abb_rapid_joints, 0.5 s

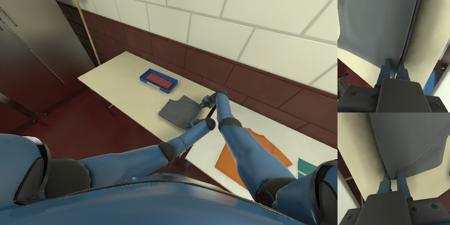R joints 10 46 33 26 -71 -166, 715 -231 874, 23 37 -90, 45 77 44, 18. L joints -50 35 50 -32 -93 19, 510 -110 872, 33 44 -84, -43 -72 -55, 18. Torso joints 733. Base. Camera 101 5 1647, 56 4 -83, 8 -100 0
T_ROB_R: MoveAbsJ [9.6,45.8,33.4,25.7,-70.5,-165.8], vmax, fine, tool0;
T_ROB_R: g_MoveTo 17.7;
T_ROB_L: MoveAbsJ [-50.0,35.1,50.2,-32.4,-93.0,18.7], vmax, fine, tool0;
T_ROB_L: g_MoveTo 18.1;
Set_torso [732.8];
Set_base [0.0,0.0,0.0];

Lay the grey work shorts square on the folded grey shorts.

T_ROB_R: MoveAbsJ [9.5,45.6,34.4,24.9,-71.4,-165.1], vmax, fine, tool0;
T_ROB_R: g_MoveTo 33.7;
T_ROB_L: MoveAbsJ [-48.9,33.8,54.1,-29.4,-93.5,16.8], vmax, fine, tool0;
T_ROB_L: g_MoveTo 34.1;
